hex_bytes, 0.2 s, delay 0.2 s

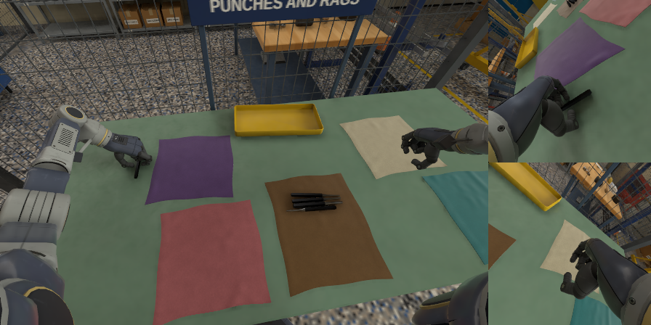R 478 491 394, -1 100 -1, -11 0 99, 13, tips 17 27 107, 17 67 107, 7 43 74, -10 41 66, -22 39 59. L -367 607 455, 0 100 0, -99 0 -15, 12, tips 17 -27 107, 18 -66 108, 6 -44 74, -10 -40 66, -22 -39 60. Base. Head 0 52. Camera 1453, 0 79 61, 100 0 0

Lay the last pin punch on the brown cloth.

800800800800800800DDE800800800800800800800800800800800800800800800800800800800800800F4D7FC7F180B8008197FF800800800800800800800800800800800800800800
